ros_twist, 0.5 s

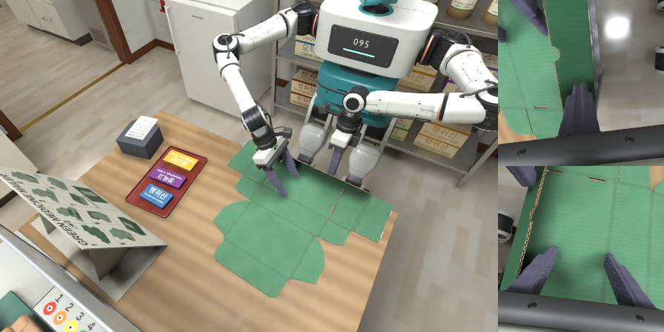R 512 -37 819, 0 51 -86, 100 -1 0, 78. L 416 70 849, 21 1 -98, -98 0 -21, 0. Base. Camera 1057 178 1620, -52 -36 -77, -53 85 -4

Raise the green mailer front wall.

right_twist: {linear: {x: 0.000, y: 0.000, z: 0.000}, angular: {x: 0.00, y: 0.00, z: 0.00}}
right_gripper: {position: 0.078}
left_twist: {linear: {x: -0.103, y: 0.024, z: 0.027}, angular: {x: -0.01, y: -0.05, z: -0.01}}
left_gripper: {position: 0.015}
cmd_vel: {linear: {x: 0.000, y: 0.000}, angular: {z: 0.000}}
